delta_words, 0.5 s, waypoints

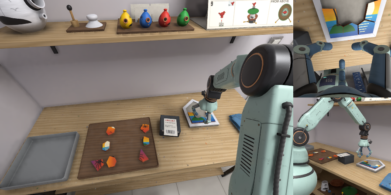R 340 612 444, 4 100 -3, 85 -5 -53, 54, tips 0 -35 137, 30 17 136, -31 17 136. Base. Head -8 45. Camera 717, 0 71 71, 100 0 0

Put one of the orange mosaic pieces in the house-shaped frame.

R left 183 near 77 tipnear 1 ccw 25 tipleft 2 open 1t500500500i500500501m500500500 B500500500
